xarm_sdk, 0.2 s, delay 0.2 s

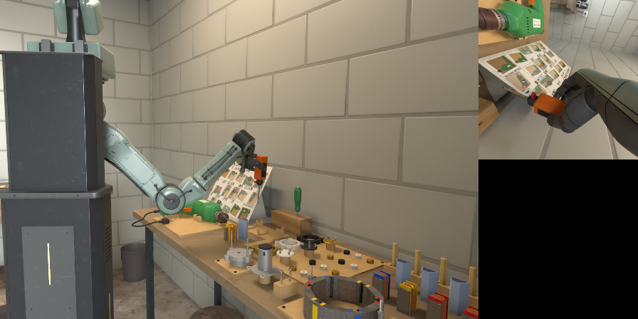R 422 -612 267, 52 -71 -46, 81 59 0, 35, tips 22 28 149, 30 83 150, 8 82 150, -14 52 67. Base. Camera -1029 -437 431, 99 -6 -9, -6 -100 1
arm.set_servo_cartesian([422.2, -611.6, 266.9, 179.7, 62.3, 125.9])
arm.set_gripper_position(262)
arm.move_thumb(21.5, 27.6, 148.5)
arm.move_index(29.7, 82.7, 149.7)
arm.move_middle(7.6, 81.8, 149.7)
arm.move_ring(-13.8, 51.8, 66.9)
base.move(0.0, 0.0, 0.0)

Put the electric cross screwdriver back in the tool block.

arm.set_servo_cartesian([418.5, -702.8, 264.2, 180.6, 62.3, 121.8])
arm.set_gripper_position(153)
arm.move_thumb(20.5, 64.6, 135.5)
arm.move_index(27.9, 63.1, 143.8)
arm.move_middle(7.1, 65.9, 143.4)
arm.move_ring(-13.7, 51.9, 66.8)
